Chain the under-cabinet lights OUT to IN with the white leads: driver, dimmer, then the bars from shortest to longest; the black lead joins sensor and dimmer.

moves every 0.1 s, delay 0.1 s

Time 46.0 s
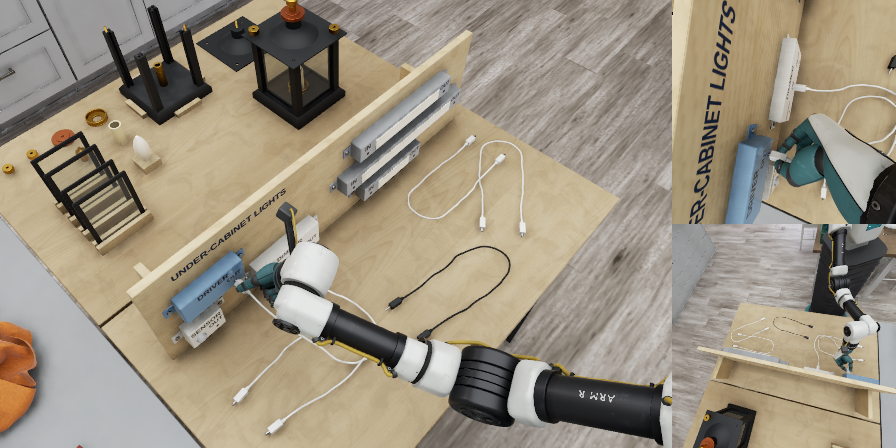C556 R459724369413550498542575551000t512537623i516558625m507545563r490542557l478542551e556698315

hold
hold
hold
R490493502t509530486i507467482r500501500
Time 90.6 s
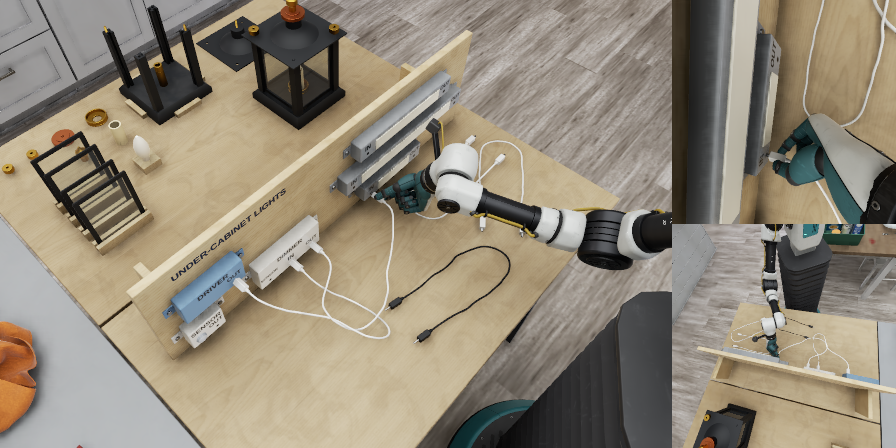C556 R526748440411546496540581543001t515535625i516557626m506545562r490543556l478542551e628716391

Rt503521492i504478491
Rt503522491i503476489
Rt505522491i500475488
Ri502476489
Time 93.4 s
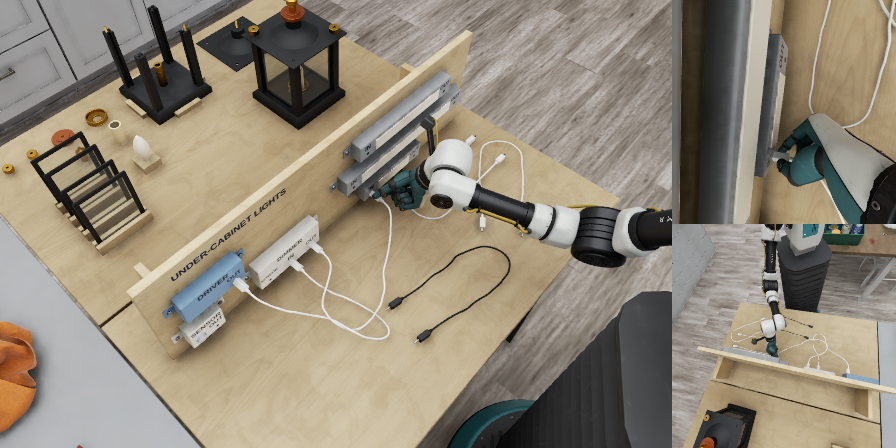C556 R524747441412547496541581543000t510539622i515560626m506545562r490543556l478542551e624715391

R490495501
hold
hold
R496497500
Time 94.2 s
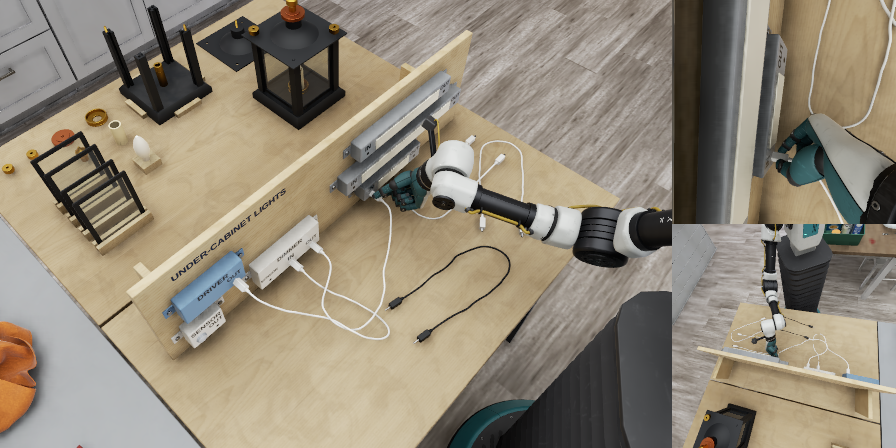C556 R524748441411546496540581543000t511537623i516559626m506545562r490543556l478542551e626716391

Rt499496499i499505499
Rt502491501i499508499m500499505r500498504l501498503
Rt504491501i500505499m500499504r500499504l501497504
Rt504495502i500502500m500499508r500498507l500499504
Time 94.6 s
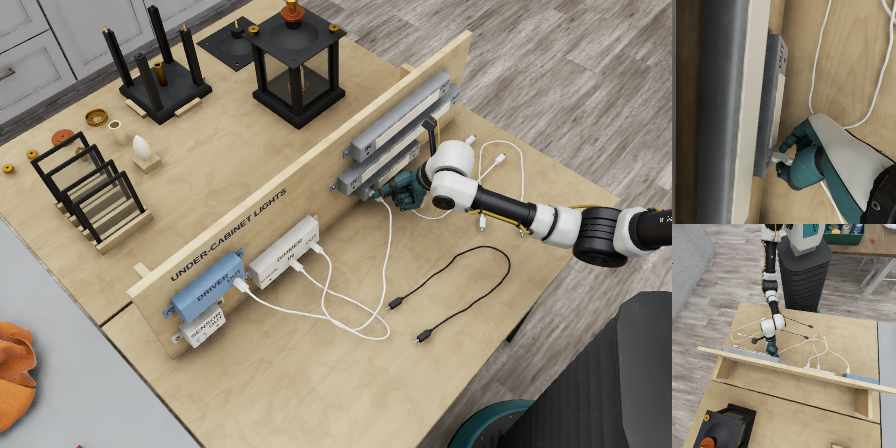C556 R524748442411546496540581543010t512530623i515567626m506544565r490542558l478541552e626716391

Rm500500505l500499502
Rr500500504l500500502
Ri500499500m500500502r500500502
Rm500500502r500500502l500500502
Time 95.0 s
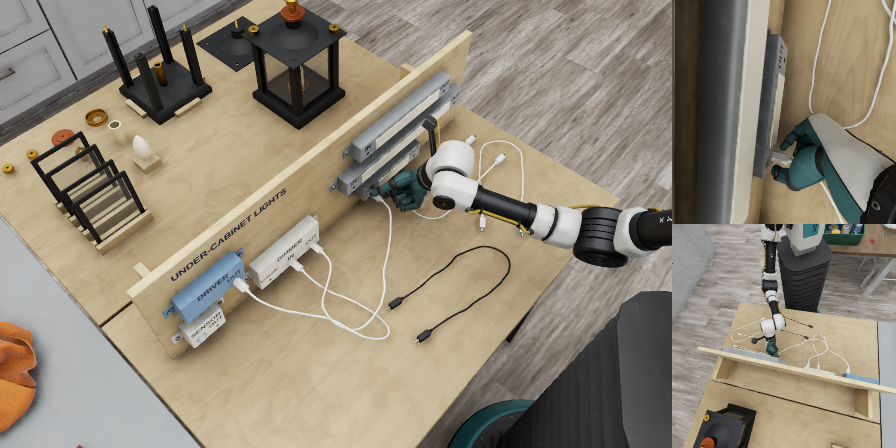C556 R524748441411546496540581543013t515527625i515567626m506544571r490541564l478540556e626716391

Rm500500502
R502497499m500500502r500500502l500500502
R510493499m500500502
R519488500501499500500l501500501
R528485501505496498500l501500501
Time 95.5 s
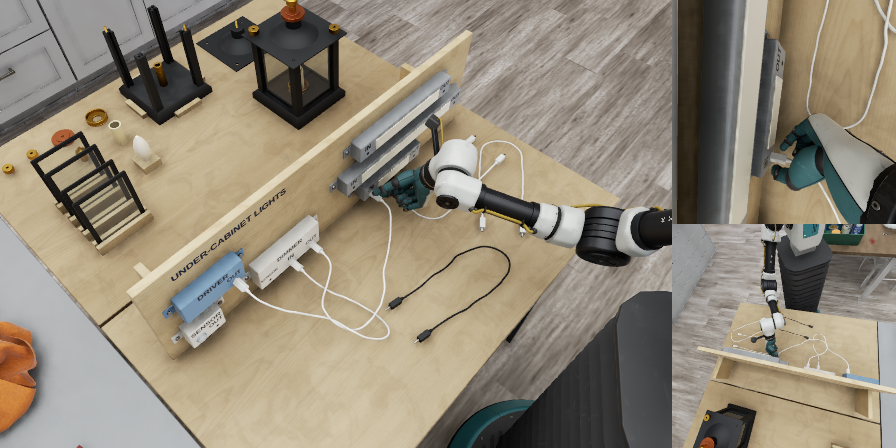C556 R528746442411546496540581544013t515527625i515567626m507543574r490541566l478540559e631716393

R533483502510491495500
R534484503514487493500l500499501
R533486505517484491500
R531487506519483490500
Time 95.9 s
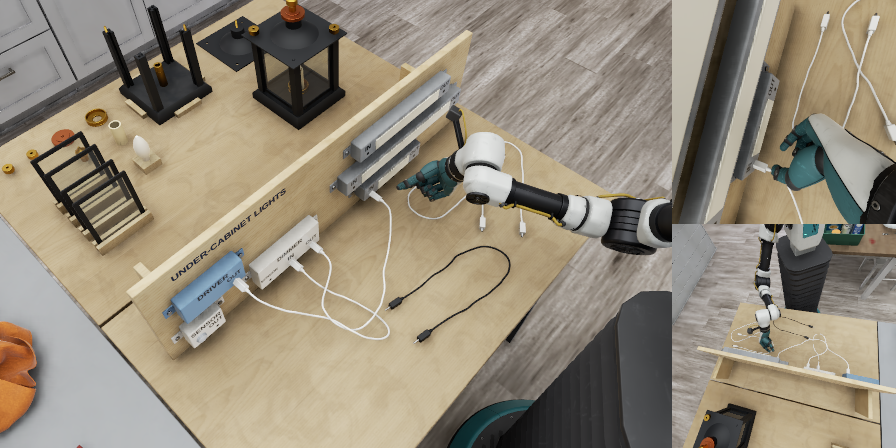C556 R542740443417555491537567564013t515527625i515567626m507544574r490541566l479539560e645715400

R529489507519482489500
R527490508519482488500
R525491509519481487500
R523493510518481486500
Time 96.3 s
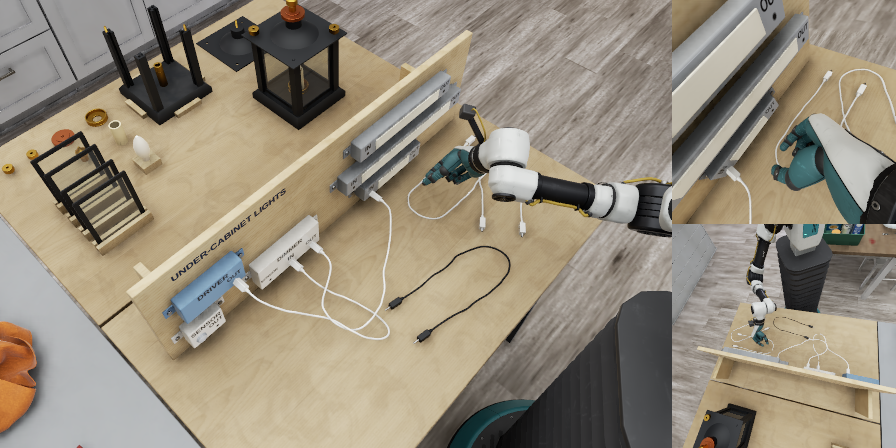C556 R555737447431571488526540588013t515527625i515567626m507544574r490541566l478539560e657711407

R521494510518481485500
R520494511518481484500
R518495511518482484500
R516496513518482484500
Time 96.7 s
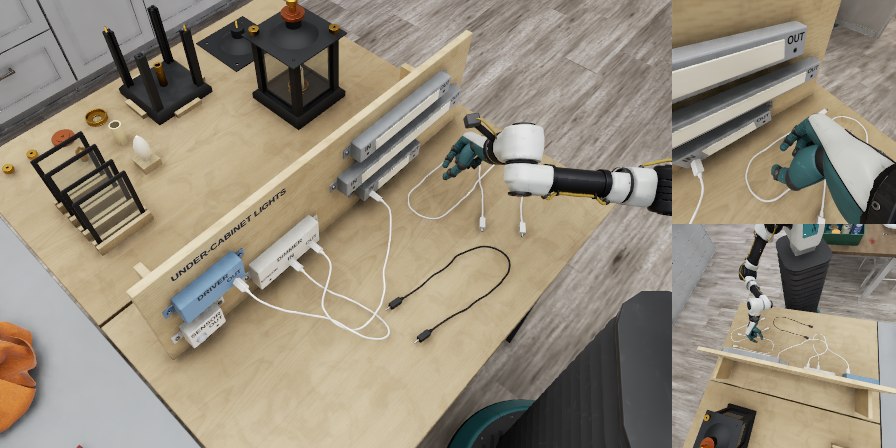C556 R564735452452588493505511599013t515527625i515567626m507544574r490541566l478539560e665704413

R515498513517481483500
R514498514517481482500
R513500514517482481500
R511501515517482481500
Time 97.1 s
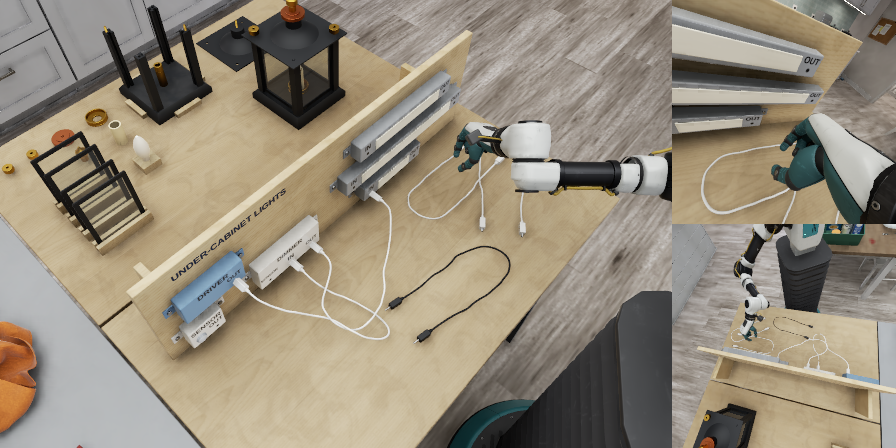C556 R572736459477597506478488597013t515527625i515567626m507544574r490541566l478539560e668700416

R510501516517482480500
R509502517517482480500
R508504517516483480500
R507505517515483479500
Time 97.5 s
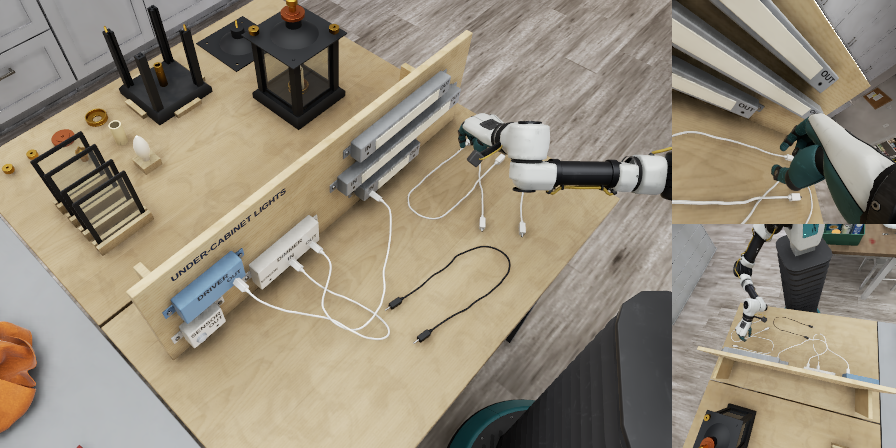C556 R577737467501596527449477583013t515527625i515567626m507544574r490541566l478539560e668701416

R506506518516483478500
R505507518516484479500
R505509519515484479500
R505511520514484478500
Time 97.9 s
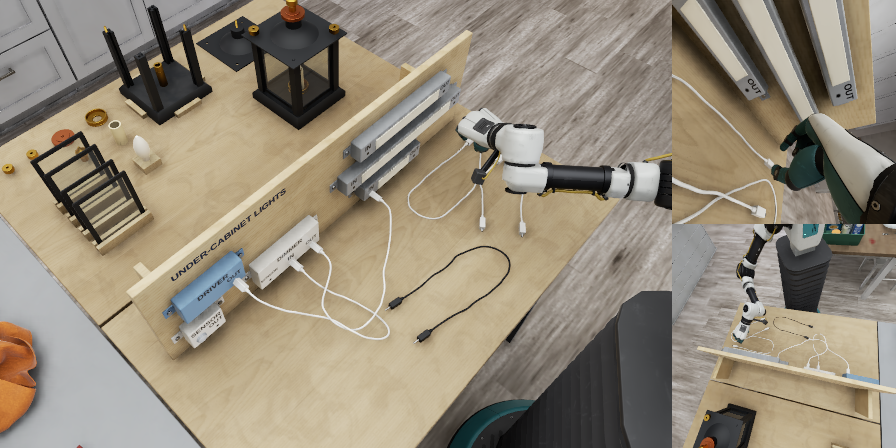C556 R580740476520584550424481562013t515527625i515567626m507544574r490541566l478539560e665704413

R504512520514485478500
R503512518513487481500
R502512516511489484500
R502512513508492488500
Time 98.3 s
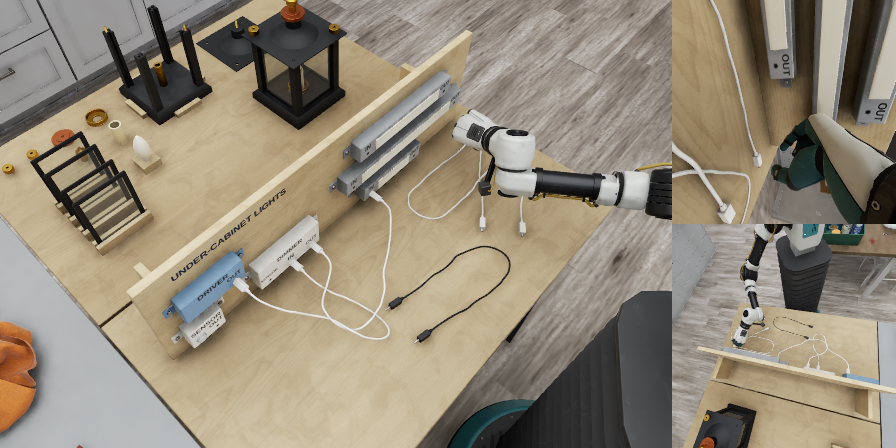C556 R582746486531566569410496544013t515527625i515567626m507544574r490541566l478539560e661708410

R501511509505495493500
R501508506502497497500
R501505503
hold
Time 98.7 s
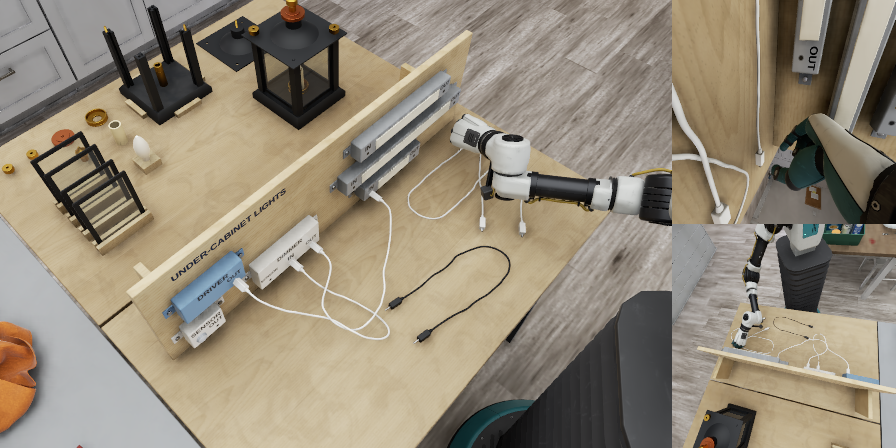C556 R582750489531560573408500539013t515527625i515567626m507544574r490541566l478539560e660709409

hold
R500498499
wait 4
R501503502498500501500
R502508505495501502500
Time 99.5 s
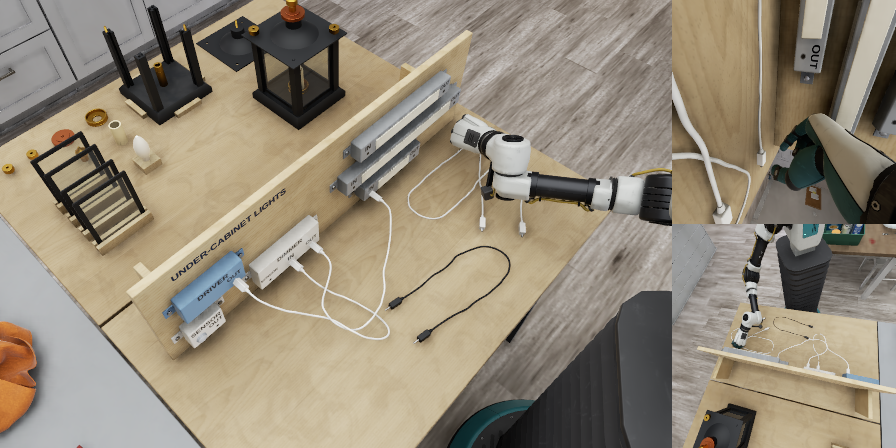C556 R583751489531561573408500539013t515527625i515567626m507544574r490541566l478539560e660709409

R502511507493501503500
R502512507493500503500
R503511506495500502500
R502509504
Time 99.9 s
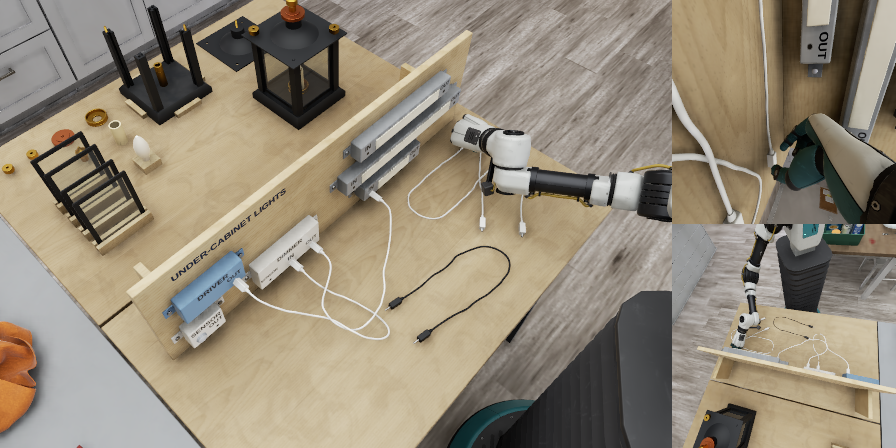C556 R584757493529569566408500540013t515527625i515567626m507544574r490541566l478539560e659708410

R501506502
R501503501
R501501500
hold
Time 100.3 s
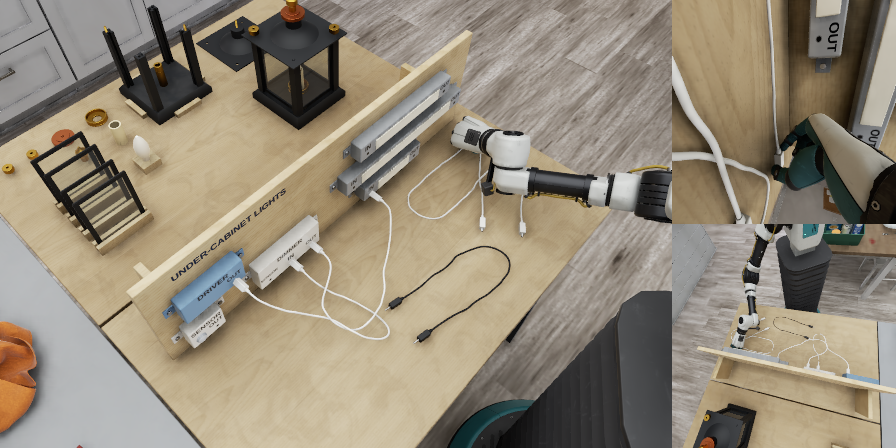C556 R584759494529569566408500540013t515527625i515567626m507544574r490541566l478539560e658708410

R500499499
Rt500506500i500494500
hold
Ri501494500
Rt501505500i501493500
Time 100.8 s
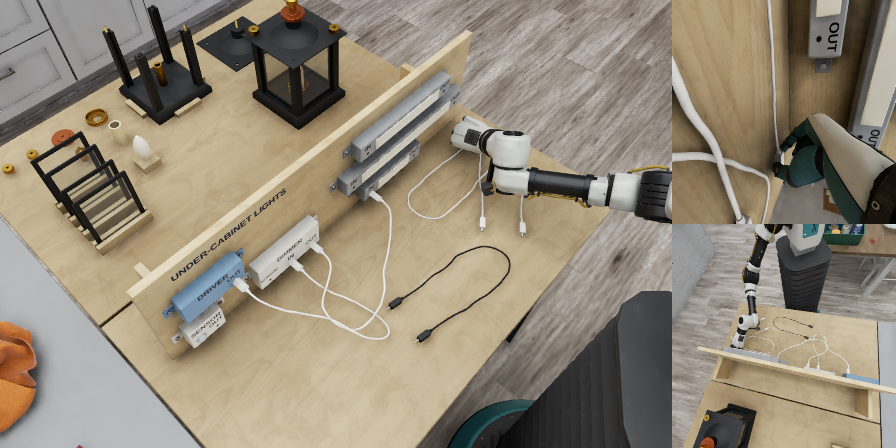C556 R584759494529569566408500540006t515533625i515563626m507544574r490541566l478539560e658708410

Rt500505500i501492500
Rt500505500i501491499
Rt500505498i501492497r500500499
Rt502514495i503484494m500500497r500500497l501501498
